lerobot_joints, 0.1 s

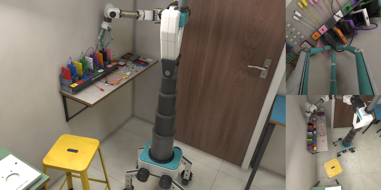R joints 58 54 -60 100 65 -87 29, 640 -343 1047, 22 1 -98, 96 18 22, 22, tips 0 -18 200, 15 8 199, -14 8 200. Torso joints 521. Base. Camera -278 1327 1737, 27 -81 -52, -94 -34 4
{"j1.pos": 58.3, "j2.pos": 53.7, "j3.pos": -59.7, "j4.pos": 99.9, "j5.pos": 64.8, "j6.pos": -86.6, "j7.pos": 29.3, "grip.pos": 12, "thumb_x.pos": 0.0, "thumb_y.pos": -18.2, "thumb_z.pos": 200.0, "index_x.pos": 15.2, "index_y.pos": 8.3, "index_z.pos": 199.3, "middle_x.pos": -13.9, "middle_y.pos": 8.0, "middle_z.pos": 199.7, "t1.pos": 521.0, "forward.pos": 0.0, "left.pos": 0.0, "turn_left.pos": 0.0}

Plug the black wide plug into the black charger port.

{"j1.pos": 58.4, "j2.pos": 53.8, "j3.pos": -59.6, "j4.pos": 100.1, "j5.pos": 64.9, "j6.pos": -86.8, "j7.pos": 29.4, "grip.pos": 12, "thumb_x.pos": 0.0, "thumb_y.pos": -17.3, "thumb_z.pos": 199.8, "index_x.pos": 15.2, "index_y.pos": 8.3, "index_z.pos": 200.3, "middle_x.pos": -14.2, "middle_y.pos": 8.3, "middle_z.pos": 199.9, "t1.pos": 521.0, "forward.pos": -0.1, "left.pos": 0.2, "turn_left.pos": 0.0}
